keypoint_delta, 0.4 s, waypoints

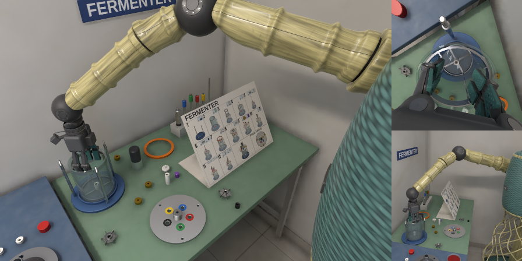R -392 635 675, 1 100 0, 7 -1 100, 63. Base. Camera 784, -1 59 80, 100 2 0

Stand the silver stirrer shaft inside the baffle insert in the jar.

R500480500500500496500500504 B500500500
